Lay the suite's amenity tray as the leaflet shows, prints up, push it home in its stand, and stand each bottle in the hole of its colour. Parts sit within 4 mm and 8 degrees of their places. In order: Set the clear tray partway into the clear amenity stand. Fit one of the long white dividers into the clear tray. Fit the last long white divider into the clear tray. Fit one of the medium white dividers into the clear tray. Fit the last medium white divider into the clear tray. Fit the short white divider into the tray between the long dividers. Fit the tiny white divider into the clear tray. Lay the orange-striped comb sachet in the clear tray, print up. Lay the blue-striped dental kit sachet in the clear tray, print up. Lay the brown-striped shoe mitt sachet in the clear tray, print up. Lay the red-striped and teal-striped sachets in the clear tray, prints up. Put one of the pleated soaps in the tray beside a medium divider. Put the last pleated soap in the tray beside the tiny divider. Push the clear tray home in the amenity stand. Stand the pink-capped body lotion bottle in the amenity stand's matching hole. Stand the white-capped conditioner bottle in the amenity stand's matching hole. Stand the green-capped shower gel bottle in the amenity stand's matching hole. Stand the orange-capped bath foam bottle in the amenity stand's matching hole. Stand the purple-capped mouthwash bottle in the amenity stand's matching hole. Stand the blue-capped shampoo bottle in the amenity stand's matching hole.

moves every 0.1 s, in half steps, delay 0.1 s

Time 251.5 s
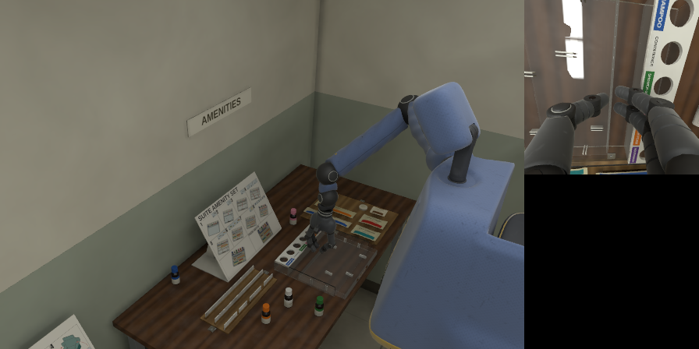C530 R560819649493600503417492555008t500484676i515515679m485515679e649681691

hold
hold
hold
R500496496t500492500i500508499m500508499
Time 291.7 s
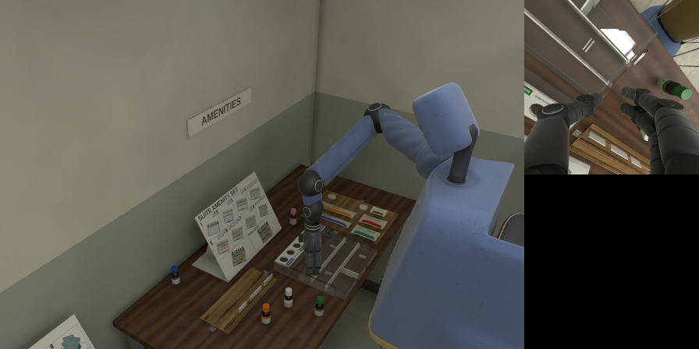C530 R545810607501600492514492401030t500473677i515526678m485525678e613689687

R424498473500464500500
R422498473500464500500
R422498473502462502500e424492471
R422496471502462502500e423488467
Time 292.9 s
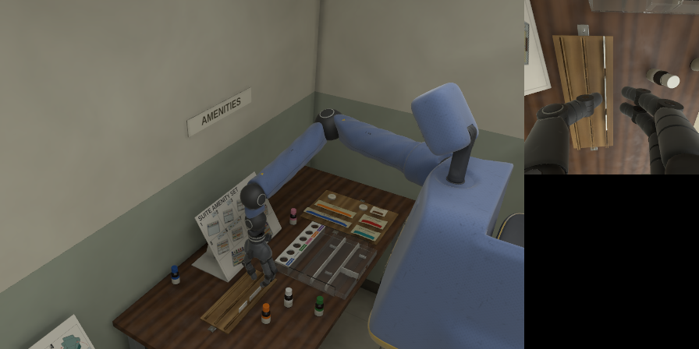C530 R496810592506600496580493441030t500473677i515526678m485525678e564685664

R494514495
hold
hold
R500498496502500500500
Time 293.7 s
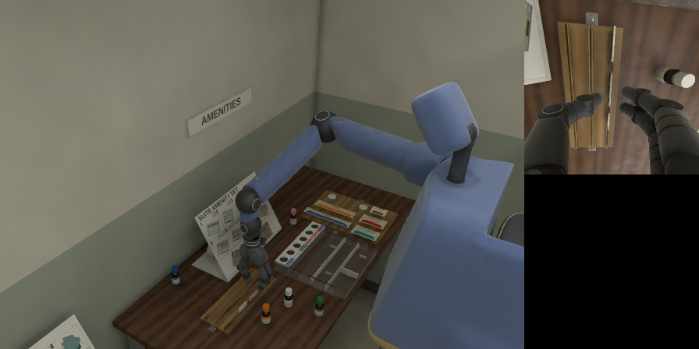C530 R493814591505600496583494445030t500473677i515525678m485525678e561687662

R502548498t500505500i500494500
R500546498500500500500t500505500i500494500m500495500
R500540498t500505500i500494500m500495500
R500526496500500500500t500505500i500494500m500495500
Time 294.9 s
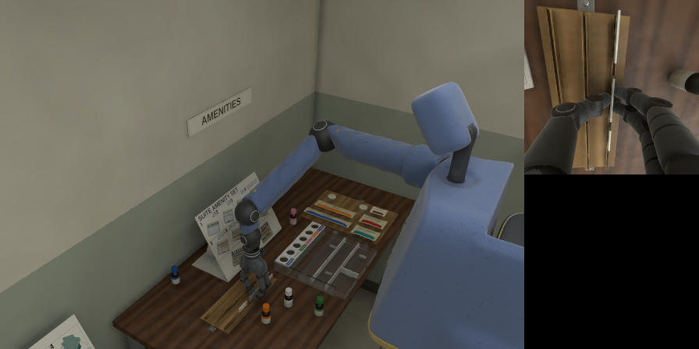C530 R493827591506600496583493445001t500488677i515511678m485511679e560695660

Rt500521489i500481492m500483492
hold
R500494498
R500478498i500482492
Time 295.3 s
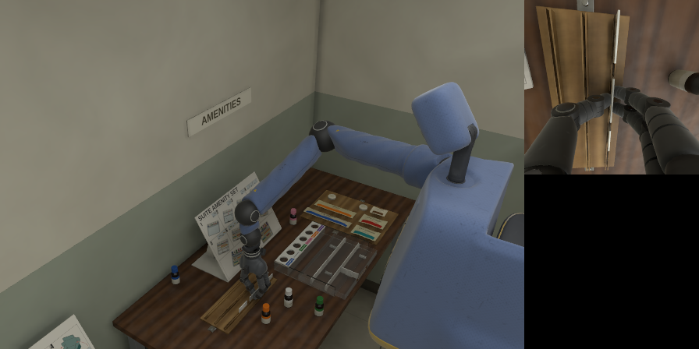C530 R494827591506600496583493445000t500490676i515509678m485510678e560695660

R500456498e503474506
R506428501500502500500e513454515
R518414506500506500500e522446522
R546434520500518500500
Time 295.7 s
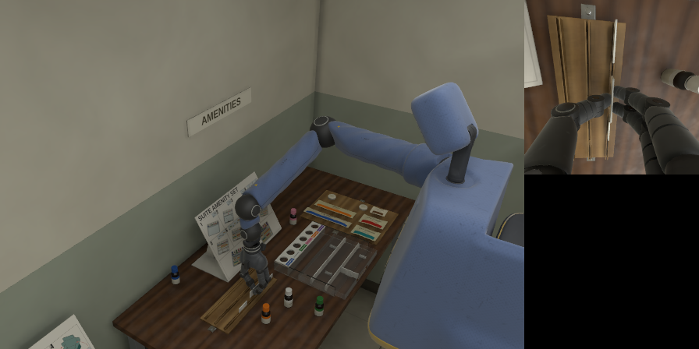C530 R494816592505600496582493444000t500490676i515509678m485509678e563686663

R575466535500530498500
R594488546498536498500
R596496546498538498500
R597498544500538498500e602508551
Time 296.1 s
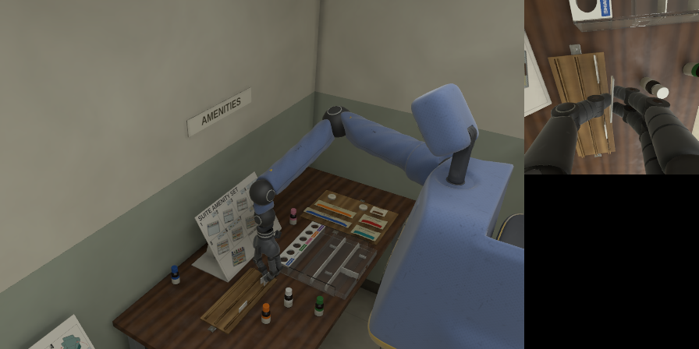C530 R508809598504600495571493430000t500490676i515509678m485509678e576685672

R595498542500536498500e601502545
R595498542500536498500e609502543
R595500544500538498500e615508540
R595498544500538498500e619504536
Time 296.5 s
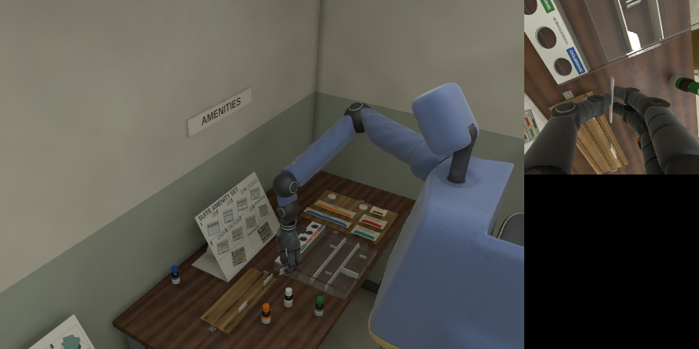C530 R528809608503600494549493413000t500490676i515509678m485509678e598686682

R595498544498536498500e622498531
R595496544498536498500
R593496544500536500500
R593498544500536500500
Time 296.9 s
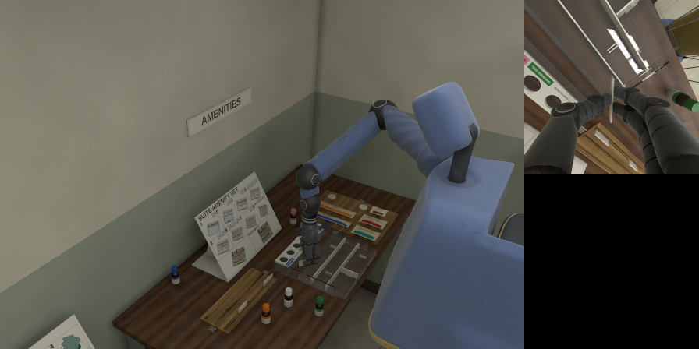C530 R548809619501600492523492403000t500490676i515509678m485509678e624686689

R595498544500538498500
R595498544500538498500e635496500
R595498544500536498500e635490494
R595498544500536498500
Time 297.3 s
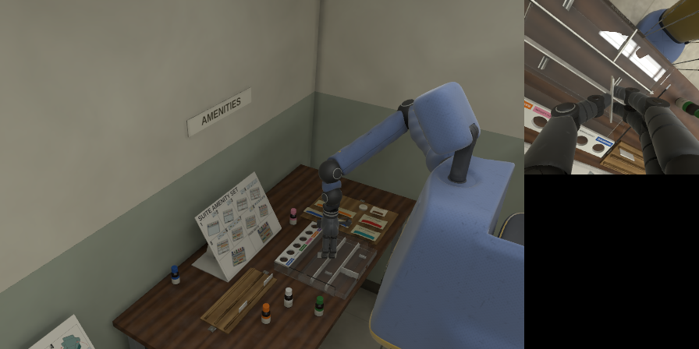C530 R571810630499600492492492401000t500490676i515509678m485509678e659685690

R593496544500536500500
R595498544500538500500
R595498544500538498500
R593498544500536498500
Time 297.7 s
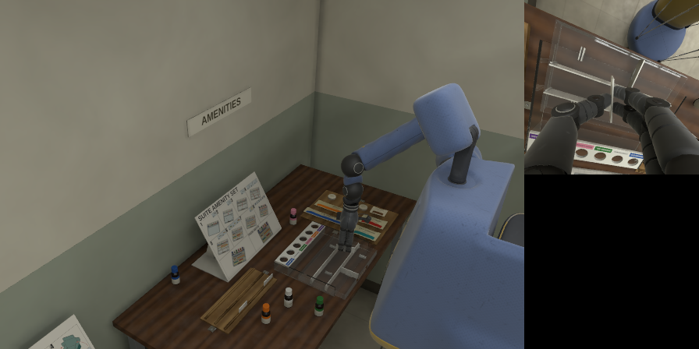C530 R591810640497600492465491407000t500490676i515509678m485509678e689685684

R585500541500532498500
R564518530502524500500
R537534515502514500500
R514540505
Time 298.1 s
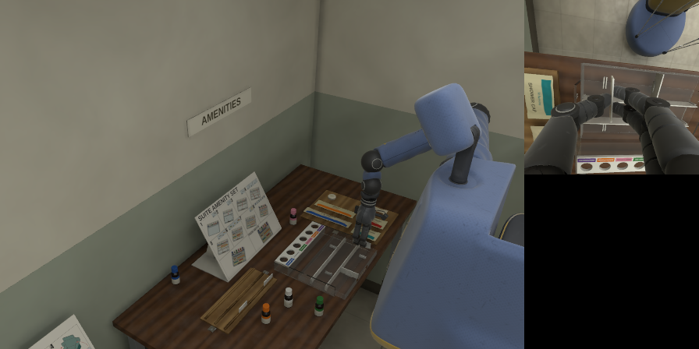C530 R607812648495600493447492416000t500490676i515509678m485509678e706685677

R502534498500502498500
R500518498
hold
hold
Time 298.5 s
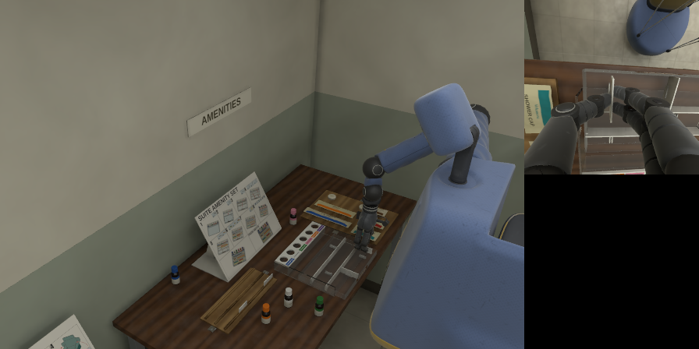C530 R608819649496600493445492417000t500490676i515509678m485509678e705686678

hold
hold
hold
R498498496
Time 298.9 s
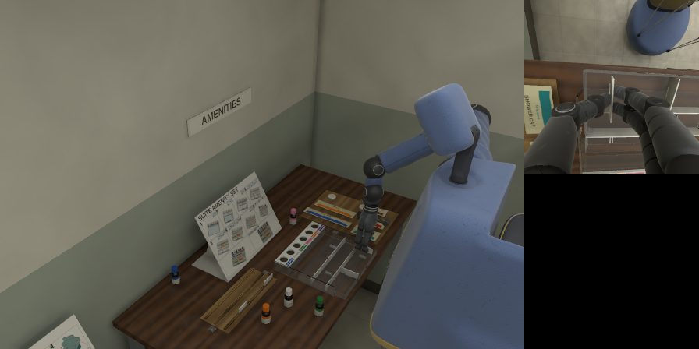C530 R608818649496600493445492417000t500490676i515509678m485509678e705686678

R498498496
hold
hold
R503502494500502502500e508494497
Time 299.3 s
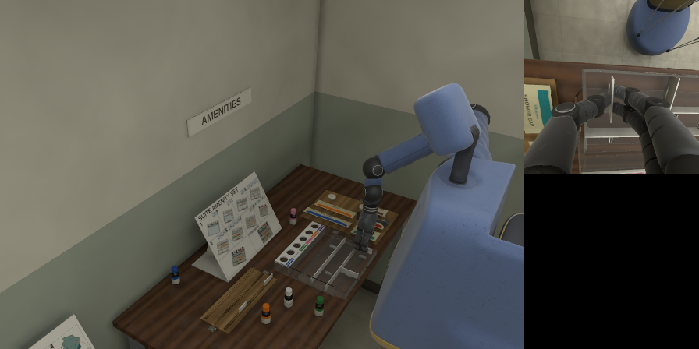C530 R608819649496600493445492417000t500490676i515509678m485509678e704686678

R505508492500504502500
R503508494
R500504496
R498500500t500520489i500484493m500483492
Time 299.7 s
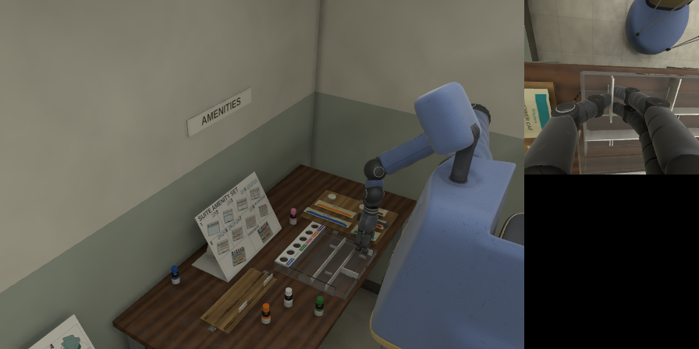C530 R608820648495600493444491418000t500490676i515509678m485509678e704686678

R496502500
R496506498
R498512496
R500514496
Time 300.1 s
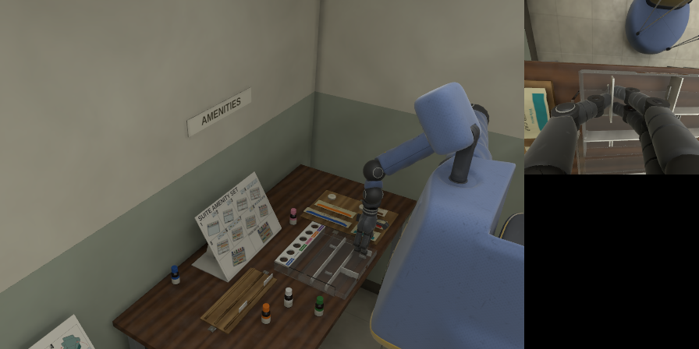C530 R607822648495600493444491418000t500490676i515509678m485509678e703686679

R502512496
R504506500
R504502502
R502500498
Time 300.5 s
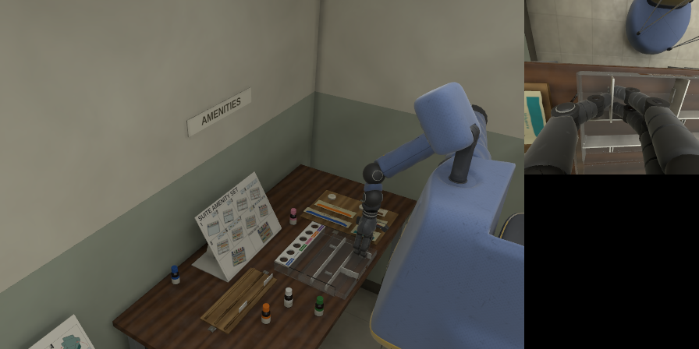C530 R608825648495600493444491418000t500490676i515509678m485509678e703687679

R499500492
R499502494
R500504498
R500508498
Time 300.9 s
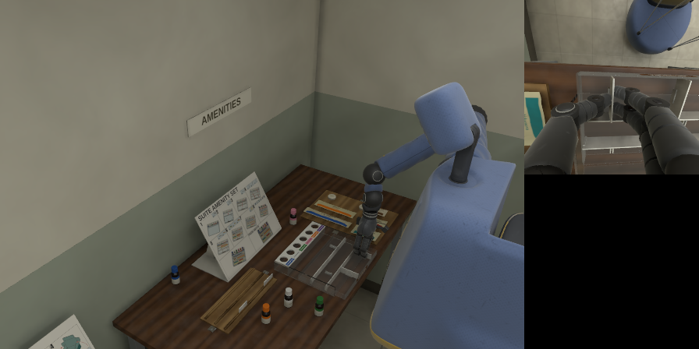C530 R608825648495600493444491418000t500490676i515509678m485509678e702687679

R500510496
hold
R500500498
hold
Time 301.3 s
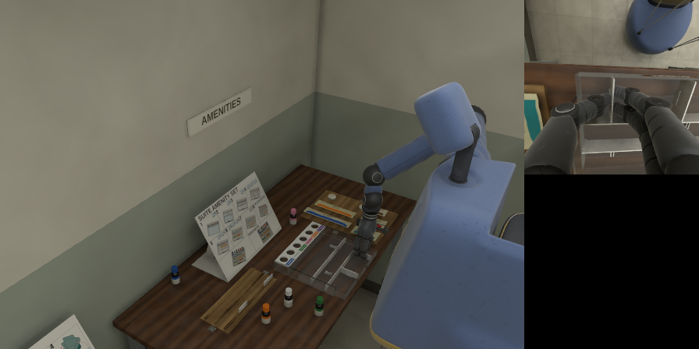C530 R608827648495600493444491418000t500490676i515509678m485510678e701687679

hold
Rt500510495i500491497m500491496
Rt500499500i500499500m500499500
Rt500499500i500501500m500501500
Rt500498500i500503500m500503500
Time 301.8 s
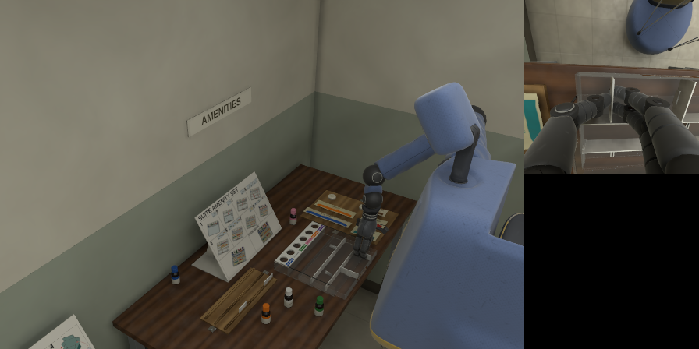C530 R608827648495600493444491418000t500489676i515509678m485510678e701687679

Rt500497500i500504500m500504500
Rt500492500i500509500m500508500
Rt500483500i500515499m500513500
Rt500486500i500512499
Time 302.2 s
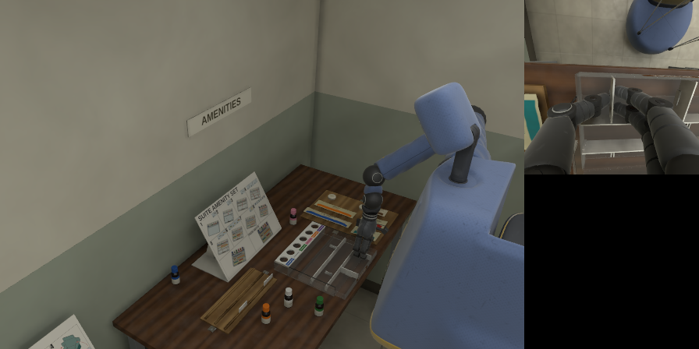C530 R608828648495600493444491418007t500485676i515514678m485515678e701687679

Rt500490501i500507500
Rt500493501
R502484500t500495501
R502458500t500495501
